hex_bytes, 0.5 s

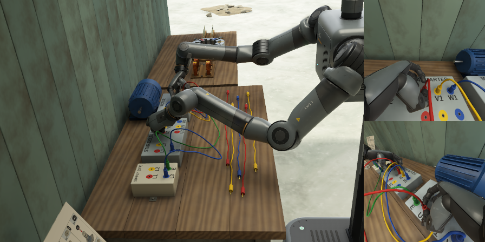R -65 744 1595, 40 72 -57, -91 22 -35, 0, tips 12 35 107, 25 55 110, 6 45 63, -14 43 56. L -150 732 1354, 4 77 64, 99 -14 10, 6, tips 17 -31 108, 25 -62 109, 6 -44 75, -13 -40 66. Base. Camera 814, -5 47 88, 100 10 0

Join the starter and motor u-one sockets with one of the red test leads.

8087F97FD800800800DF67D66548C98299C88E58007ED8A18047EA88B800800800800800800D6C80083380080D7CD800800800800800800800800800800
